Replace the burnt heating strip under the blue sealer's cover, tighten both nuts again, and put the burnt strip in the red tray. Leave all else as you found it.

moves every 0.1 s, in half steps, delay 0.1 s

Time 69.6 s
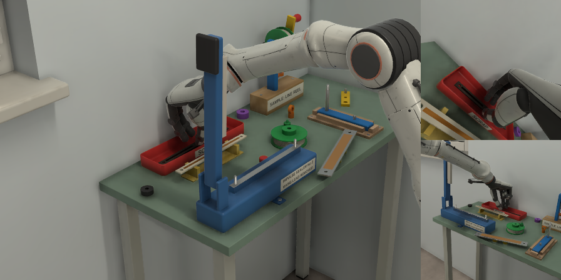C527 R483697637507596528426486565020t522545677i534586678m509586679r486561579l469559572e571604527

Rt499499500r501496506l501497508
Rm500500499r500498507l500499505
R504488498t500495500i500505500m500505500r500499506l501500504
R505472496t500492500i500508500m500508500r500501505l501500502
R511462485497500501500r500500503l501500502
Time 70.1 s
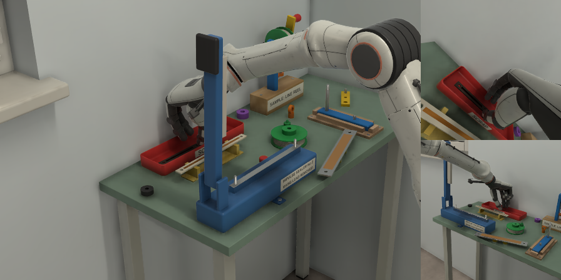C527 R484696637507596528426486565028t521542677i534591678m509591678r486557590l469556580e571604527

R519462472492500502500i500504500r500500503l500500502
R527470462484500504500l500500502
R531484458475500507500
R531494458471500506500l501499501
R529500459471500506500l501499501
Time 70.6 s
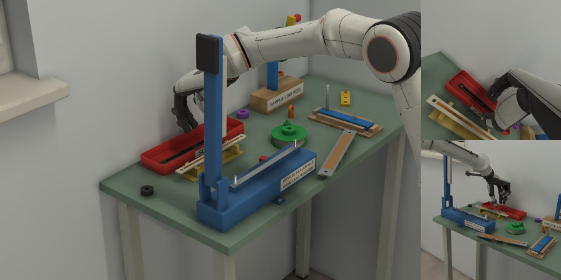C527 R490688628503599515426492567042t521535677i534598678m509598678r486557594l469556584e578599522

R525502461476500505500
R522504466485500503500
R516510477492500502500
R510514487
R506512494
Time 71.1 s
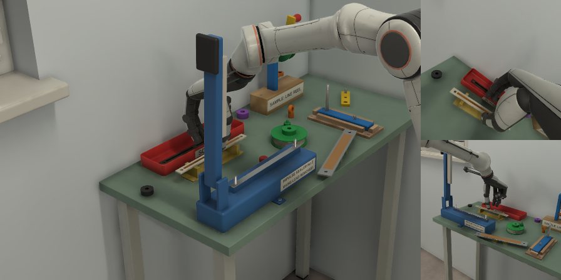C527 R495690619500600501426499567042t521535677i534598678m509598678r486557594l470555584e581597520

R501504498
hold
hold
hold
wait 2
R501506498t500505500i500495500m500495500
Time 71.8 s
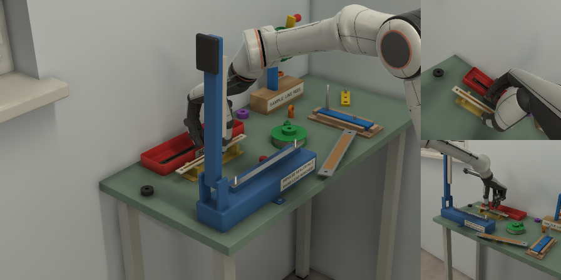C527 R495691619500600500426500567042t521535677i534598678m509598678r486557594l470555584e581597520

R502514497t500506500i500494500m500494500
R502518497t500506500i500494500m500494500
R502516497t500505500i500494500m500494500
R501512498t500505500i500494500m500494500
R501506498t500505500i500494500m500494500
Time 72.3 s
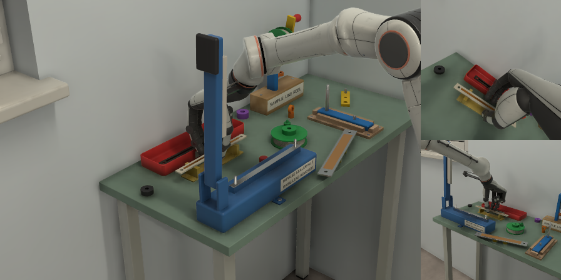C527 R495696618500600500426500567026t522542677i534590678m509590678r486557594l470555584e581597520

Rt500505500i500494500m500494500
Rt500505500i500494500m500494500
Rt500505500i500493500m500494500
Rt500505498i499497498m499497498
Rt501514495i498494497m499495496r500501497l500501497
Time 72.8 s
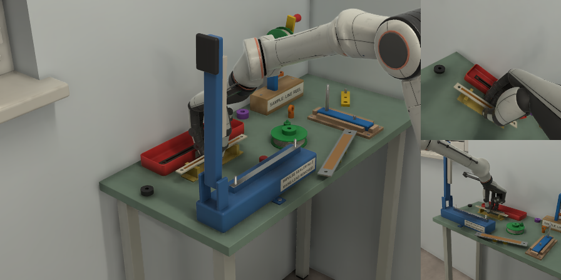C527 R495696618500600500426500567015t522546678i534582679m509582679r486557594l470555584e581598521

Rt502523492i498491496m499491495r500500496l501500496
Rt502524492i498489496r500500496l501501496
Rt502522493m499490496r500500496l501501496
Rr500500496
Rr500501496l500501497
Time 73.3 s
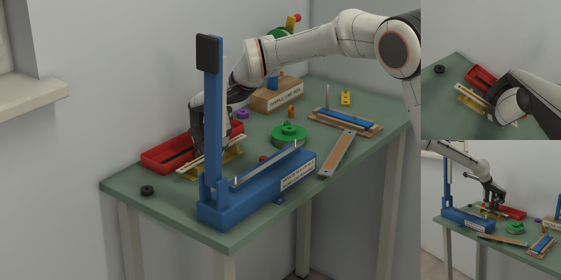C527 R495696618500600500426500567012t521549676i534582678m508583678r486557588l470557579e581598521

Rr500501496l500501497
hold
R501488498r499501496l500501497
R501472498
R504448498
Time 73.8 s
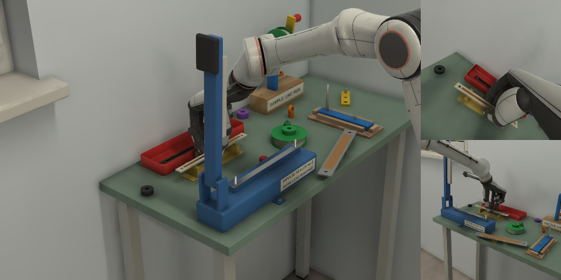C527 R495695618500600500426500567012t521549676i534582678m508582678r486558582l469558574e581598520

R509426492r500502498l500501498
R526424476
R546442453
R563466435r499502499
R572486428498500499500
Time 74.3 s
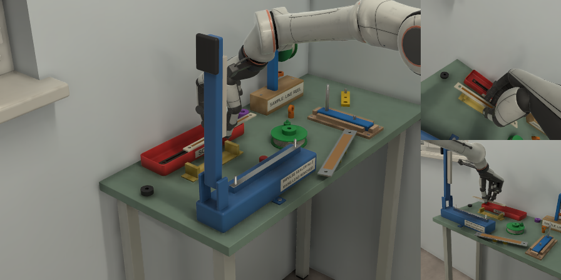C527 R504678609499600501426499567012t521549676i534582678m508582678r486561580l469560572e591591507

R572498428
R568502431
R557502441
R543502458
R532504468
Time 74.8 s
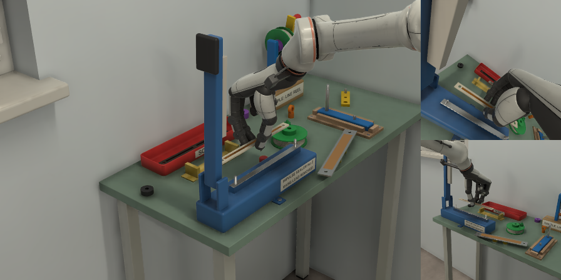C527 R520678593499600501426498567012t521549676i534582678m508582678r485561579l469560572e602589491

R527504474
R521506480
R514512487
R507512492
hold
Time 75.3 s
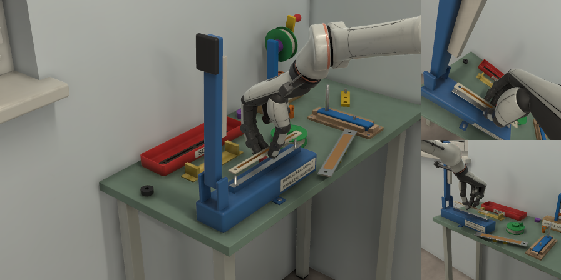C527 R525680588500600500426500567012t521549676i534582678m508582678r485561579l469560572e606589484

hold
hold
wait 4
R502500501
R502502501
R499504502500498500500
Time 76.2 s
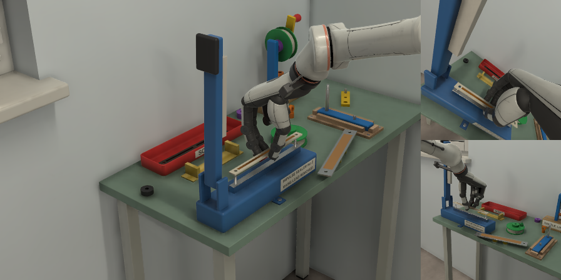C527 R525681588500600500426500567012t521549676i534582678m508582678r485561579l469560572e606589485

R499506502
R500506500
R501504498
R501504498
R502504501
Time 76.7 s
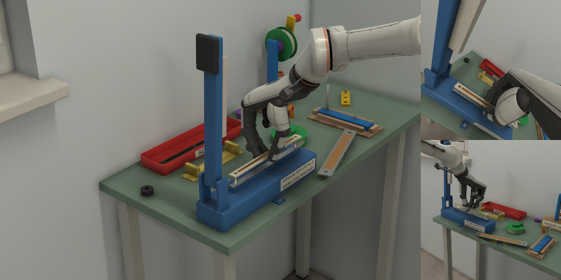C527 R525682588500600500425500567012t521549676i534582678m508582678r485561579l469560572e605589485

R502504501
R500504500
hold
R501504498
R501506498
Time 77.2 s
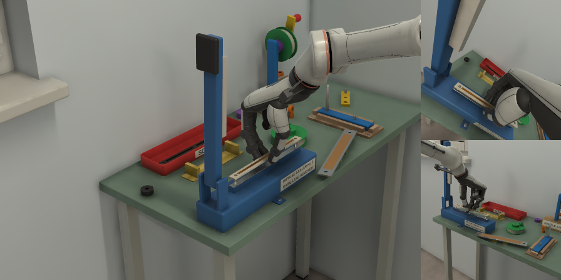C527 R525684588500600500425500567012t521549676i534582678m508582678r485561579l469560572e605589486

R500508500
R500508500
R500508500
R500508500
R500508500
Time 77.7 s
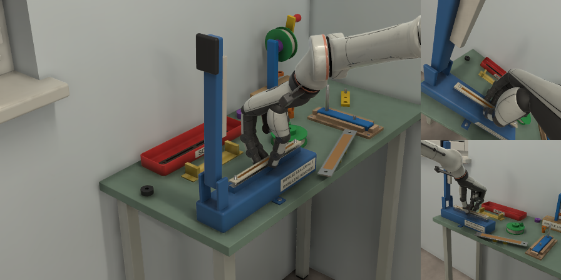C527 R525686588500600500425500567012t521549676i534582678m508582678r485561579l469560572e605588486

R501508498
hold
hold
hold
Rt500511497i499494498m500495498
R502500501t500501500i500499500m500499500
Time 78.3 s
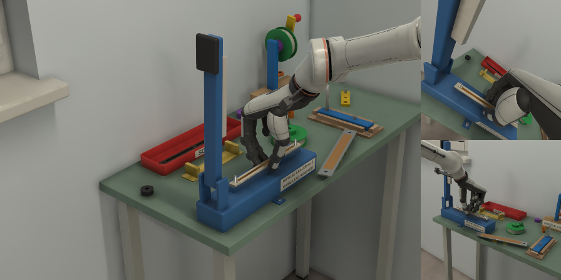C527 R525687588500600500425500567013t521549676i534582678m508582678r485561579l469560572e604588487

Rt500499500i500501500m500501500
Rt500499500i500502500m500502500
Rt500499500i500502500m500502500
Rt500498500i500503500m500503500
Rt500494500i500506500m500506500r500497504l501498504
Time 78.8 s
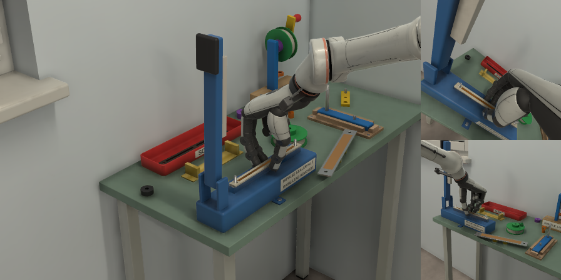C527 R525687588500600500425500567018t521546677i534585678m508585678r485561579l469560572e604588487

Rt500496500r500498504l500498504
Rr500497509l501497508
R501496498i500502500m500502500r500499506l500499505
R502482501t500494500i500507500m500507500l501500505
R505466503t500489500i500512500m500512500r500500503l501500502
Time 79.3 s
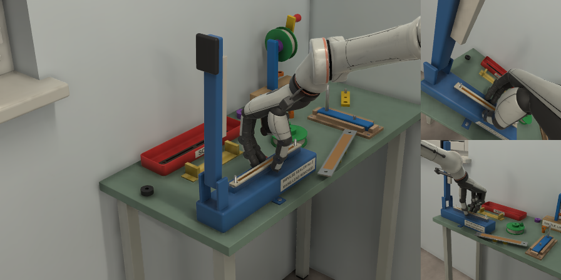C527 R525687588500600500425500567029t521541677i534591678m508591678r486558589l469556580e604588487

R522456518500498500500t500488500i500512500m500512500r500500503l501500502
R544456532500496500500i500508500r500500503l500500502
R560472544498490499500r500500503l500500502
R568490551498484499500r500499502
R574500559500482500500l501499501
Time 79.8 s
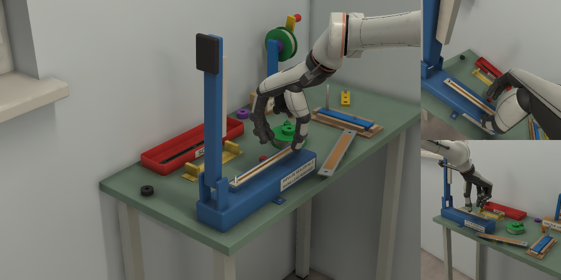C527 R536677596500600500422500562055t521529677i534605678m508605678r486558593l469556584e604588486

R578500561500484500500l501499501
R579502560498486499500
R579502560499486497500
R576502556501482498500
R569506552501482498500
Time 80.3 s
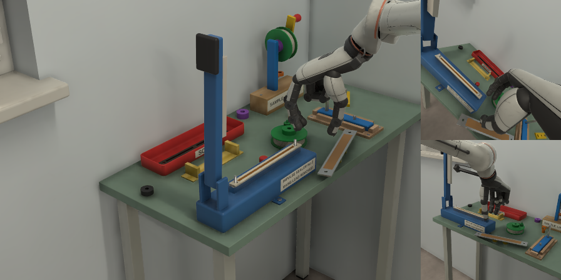C527 R559678614499600500412499547056t521528677i534605678m508605678r486557594l470555585e602590503

R561530547501488498500
R549556535
R530566520
R513562510501500498500
R502546501
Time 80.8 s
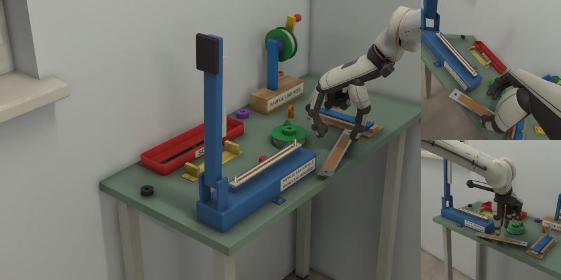C527 R570690622499600500409500542056t521528677i534605678m508605678r486557594l470555585e603592515

R499528497
R499510497
R499500497500500500500
hold
hold
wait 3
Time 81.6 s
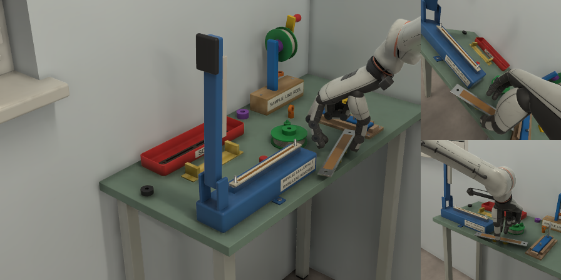C527 R570695622500600500409500542056t521528677i534605678m508605678r486557594l470555585e603593517

R500506500t500506500i500494500m500494500
R502514501
R502520501t500505500i500494500m501494500
R500518500t500505500i500494500m501494500
R499514497i500494500m500494500
R499508497t500505500i500494500m500494500
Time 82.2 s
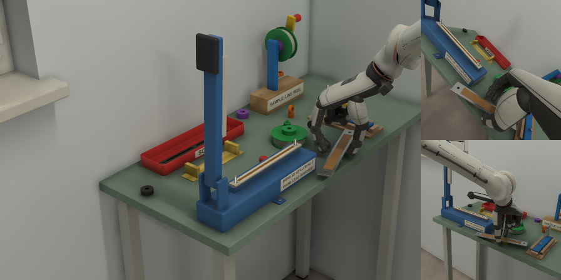C527 R570699623500600500409500542039t521536677i534596678m509596678r486557594l470555585e603594519

Rt500505500i500494500m500494500
R500498500t500505500i500494500m500494500
Rt500501500i500494500m500499500
Rt500506498i499498499m500497498
R501498498500498500500t501514496i499495498m499494497r500501497l501501497
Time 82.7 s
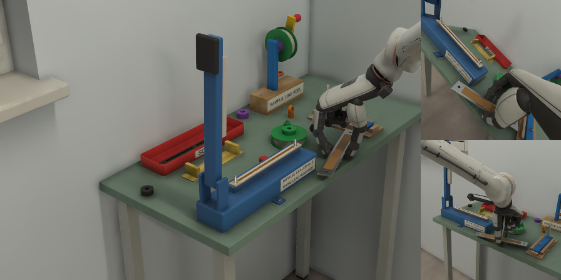C527 R570700623500600500409500542029t521539677i534589679m509590679r486557594l470555585e603594519

Rt502522494i498492497m499490496r500500496l501501496
Rt502522494i498490497r500500496
Ri498489497m500489496r500500496l501501496
Rr500500496
Rr500501496l501501497
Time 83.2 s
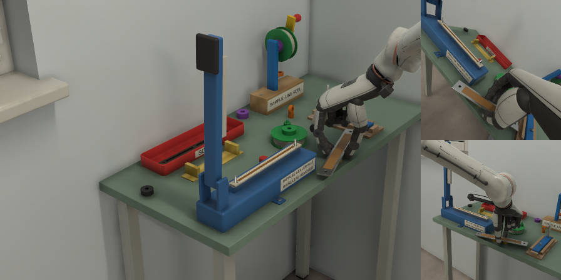C527 R570700623500600500409500541027t521541676i533589678m509589678r486557589l470557580e603594520

R498496499r500501496l500501497
R498480499
R499460497m499490496r500501496l500501497
R498438496
R492422491i499490497r500501497l500501497
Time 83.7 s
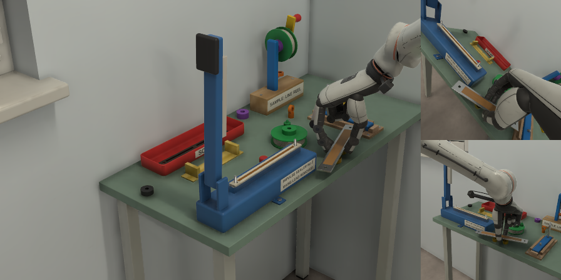C527 R570696623500600500409500541027t521541676i533589678m509589678r486558583l470558575e603593518

R475418479500502500500
R457430466500506500500r499502498
R439458453500512500500
R428486444500516500500
R421498438500518500500
